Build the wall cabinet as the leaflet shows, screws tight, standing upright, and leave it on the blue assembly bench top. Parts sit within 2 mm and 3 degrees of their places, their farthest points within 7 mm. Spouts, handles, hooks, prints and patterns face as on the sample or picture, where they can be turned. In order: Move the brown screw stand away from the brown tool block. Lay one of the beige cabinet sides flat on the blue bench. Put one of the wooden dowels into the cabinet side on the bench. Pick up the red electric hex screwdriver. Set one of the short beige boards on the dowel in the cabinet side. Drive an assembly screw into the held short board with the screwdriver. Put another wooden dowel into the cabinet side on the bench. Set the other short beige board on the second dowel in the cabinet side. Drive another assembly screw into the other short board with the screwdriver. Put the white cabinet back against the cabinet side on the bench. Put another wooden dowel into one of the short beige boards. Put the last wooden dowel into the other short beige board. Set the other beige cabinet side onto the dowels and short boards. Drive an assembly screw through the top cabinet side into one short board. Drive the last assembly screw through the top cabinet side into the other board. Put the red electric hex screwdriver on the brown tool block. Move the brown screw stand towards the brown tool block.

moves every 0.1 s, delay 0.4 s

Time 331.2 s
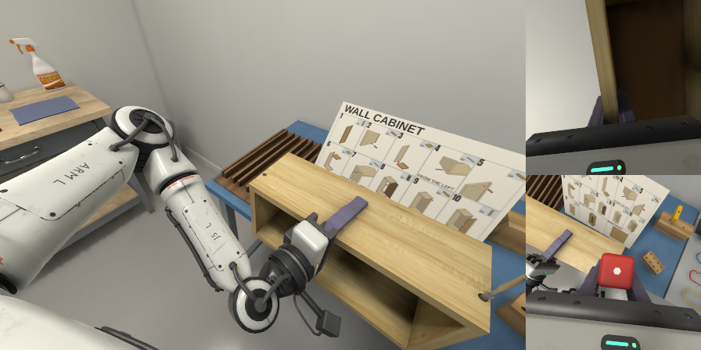C542 R577546276516590540594499465042e627507211 L549581316577500563500600500016e451547321

R501505501
R501505500
R502506500
hold
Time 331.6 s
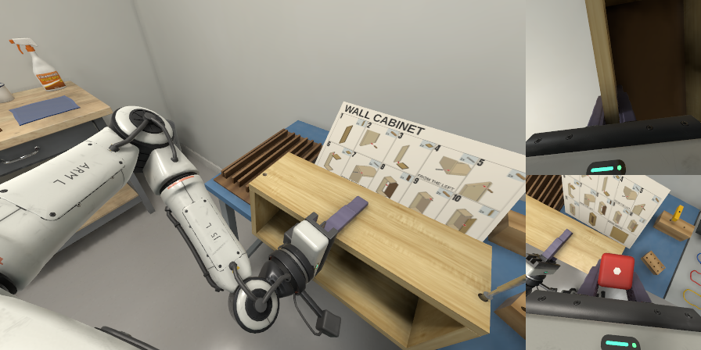C542 R577547276515591540594500465042e627507210 L549581316577500563500600500016e451547321

R501506501
R501506501
hold
R502506501
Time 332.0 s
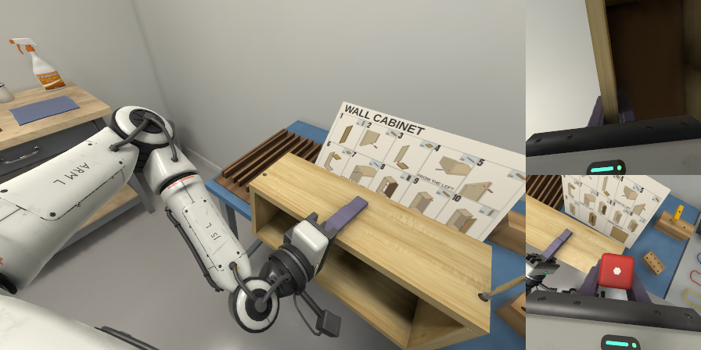C542 R577547276515590540594500465042e627508210 L549581316577500563500600500016e451547321

R502506501
R502506501
R502507500
hold
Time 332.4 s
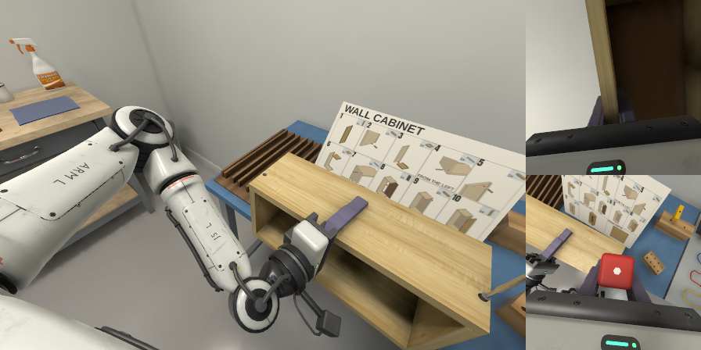C542 R577548276515591540594499465042e627508211 L549581316577500563500600500016e451547321

R501507501
hold
R502507501
R502507501
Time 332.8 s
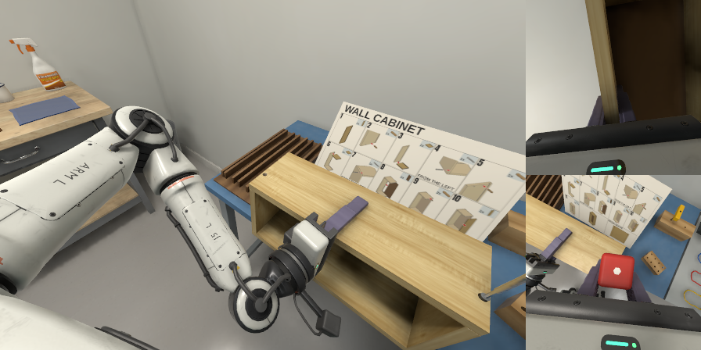C542 R577548276515590540594500465042e627508210 L549581316577500563500600500016e451547321

R502508501
hold
R502508501
hold
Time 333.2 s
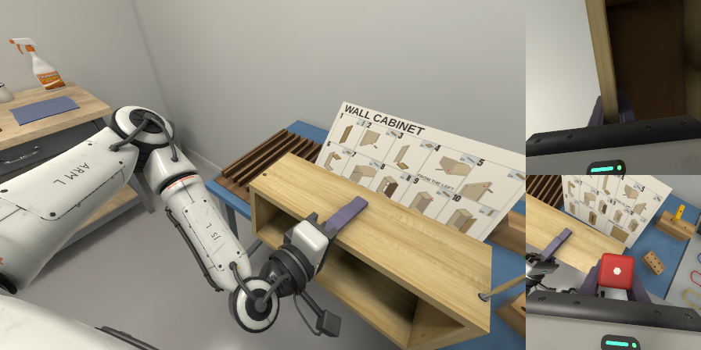C542 R577548276515591540594499465042e627508211 L549581316577500563500600500016e451547321

hold
hold
R502507501
hold
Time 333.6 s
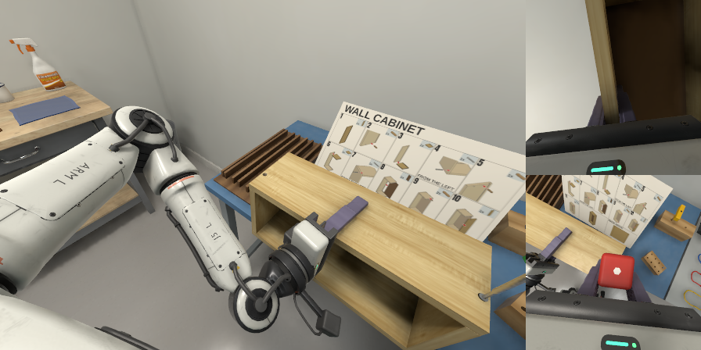C542 R577549276515591540594499466042e627508211 L549581316577500563500600500016e451547321

hold
R501501501501502500500
R501497501501499500500
R500495501501497500500
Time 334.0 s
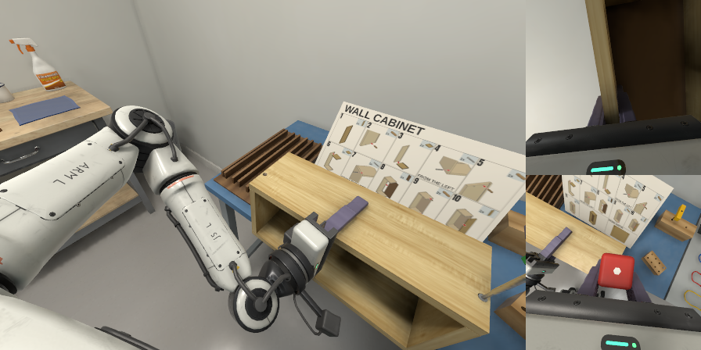C542 R577549276515591540594499466042e627509210 L549581316577500563500600500016e451546321

R499492501501496499500
R499485500501497499500
R499479502
R497478516502502500500e491484511
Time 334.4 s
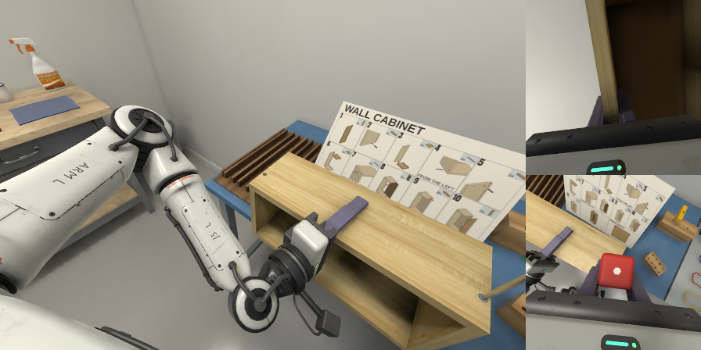C543 R577549276513591539595500468042e627509210 L549581315577500563500600500016e451546321

R495481532503505499500e486479522
R493486546503508499500e482478534
R491492555504509499500e478480541
R491495557504509498500e476483541
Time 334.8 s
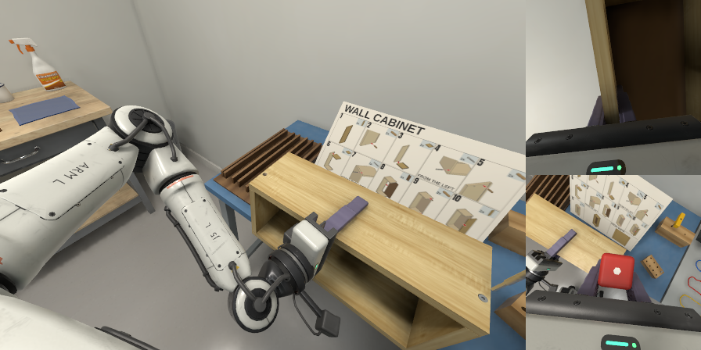C542 R576542278513590541596500471042e627507211 L549581315577500563500600500016e451546321

R492495554505508498500e475487538
R494496540504506499500e481492527
R496497525503504500500
R498498511
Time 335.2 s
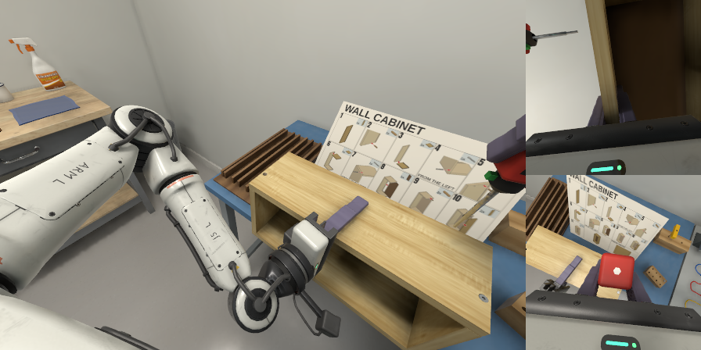C543 R573537299520589542591499459042e619498224 L549581315577500563500600500016e451546321

hold
hold
R500498499
hold
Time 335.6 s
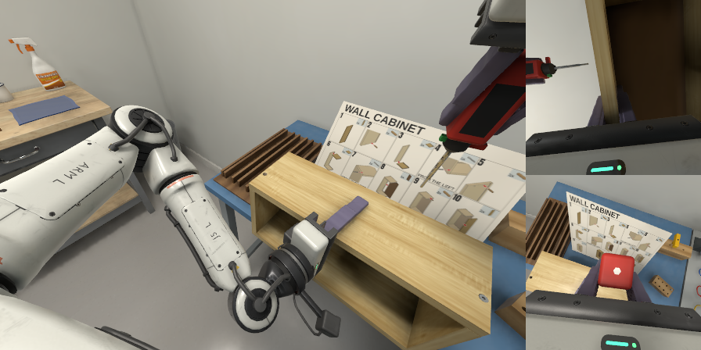C542 R571536315524587544588500452042e610494237 L549581315577500563500600500016e451546321

L499499498 B501500500
L498499496 B504500499
R500499499 L497499493 B507500497
R501500499500501500500 L496499491 B509500497
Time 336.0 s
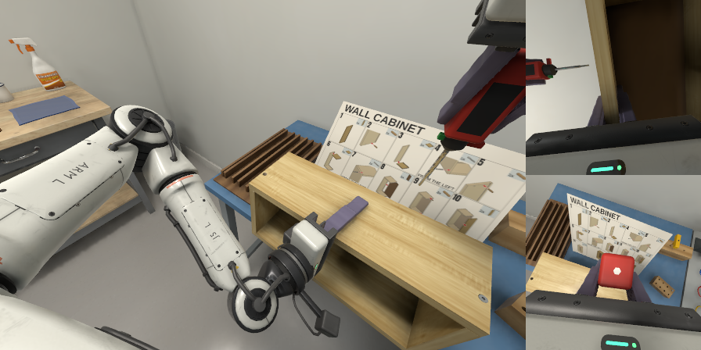C542 R571536315524586544588500452042e610494238 L549581315578500563500600500016e451546321

L497499491500500500500e504503499 B509500497
L498499493e504501499 B507500498
Le502498500
R499498499 L500499499
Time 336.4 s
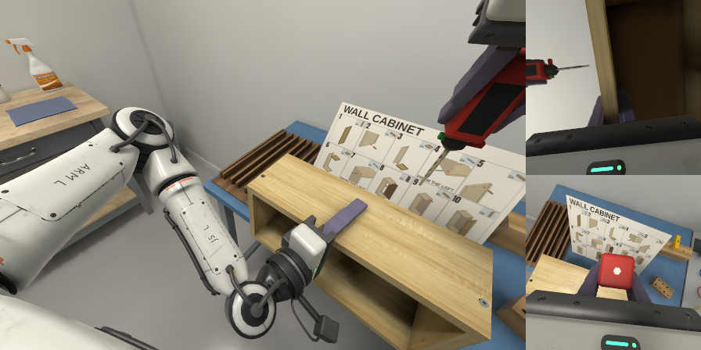C542 R571536315524586544588500452042e610494237 L548581313577500563500600500016e451547320

L499499500500500499500
R498499500500499500500
hold
hold
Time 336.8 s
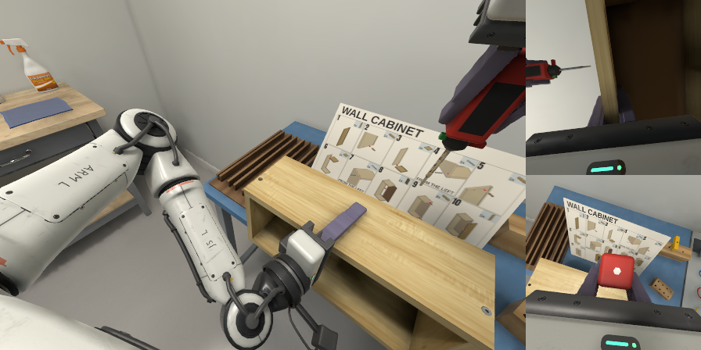C543 R571536315525586544587500451042e610494237 L547581311577500564500600500016e452548320

hold
R506503494 L499499500500500500500
R515507488500501500500
R529513479499502501500
R539519472498502501500
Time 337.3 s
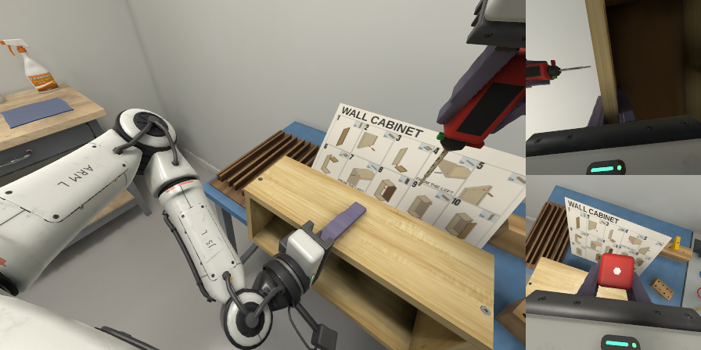C542 R571536315524586544588500452042e610494238 L547581312577500564500600500016e452548320

R545523467498502501500
R546524466498502501500e527530456 L500499500
R546523466498502500500e522531454
R545523466498502500500e517533454
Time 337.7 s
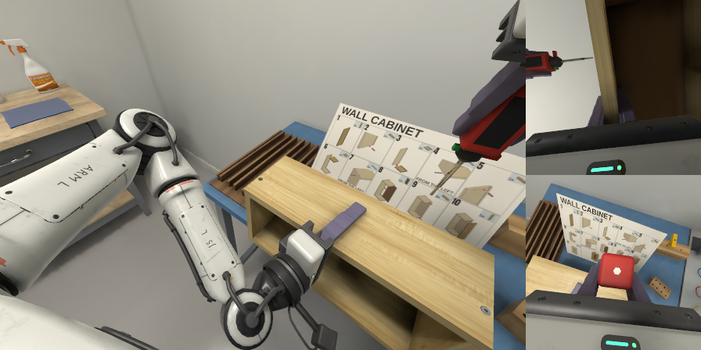C542 R578539310524587543587500451042e616498232 L547581312577500564500600500016e452548320

R546523466498503501500e512536454
R546523466498503501500e507537454
R546523467498502500500
R546523467498502500500
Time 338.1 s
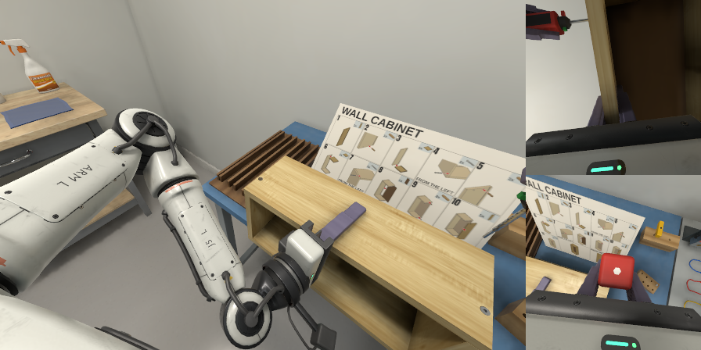C542 R598550296524588541586501449042e628512213 L547581312577500563500600500016e451547321

R546523466498503501500
R545523467498503501500
R541524470
R535525474499502500500
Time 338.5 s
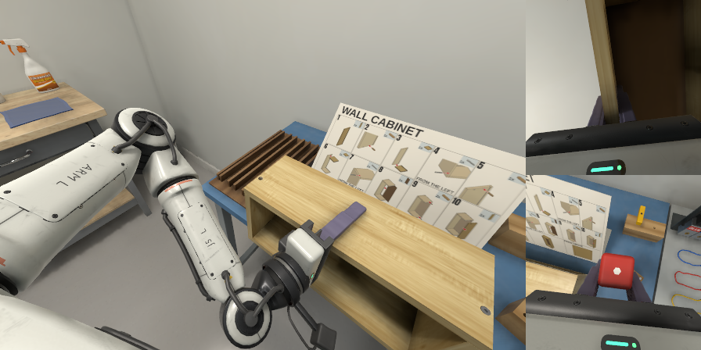C542 R619561281524589538584501446042e632529192 L547581312577500563500600500016e451547321

R521523484
R507519495
R501510500e498505497
Re500504501
